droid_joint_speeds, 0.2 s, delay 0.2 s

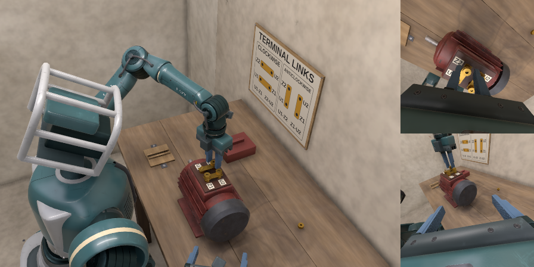R joints -38 49 69 138 -55 69 -39, 297 -290 229, 57 75 -34, 81 -58 7, 110. L joints 129 15 -112 91 -52 81 85, 429 25 217, 1 0 -100, 34 -94 0, 29. Torso joints 257. Base. Camera 37 -758 1074, 31 70 -65, 92 -40 0

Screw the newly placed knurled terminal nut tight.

[0.00, 0.01, 0.00, 0.00, 0.00, 0.00, 0.00, 0.00, 0.27, -0.15, -0.36, -0.01, 0.33, -0.21, 1.56, 0.88, 0.000, 0.000, 0.000, 0.00]
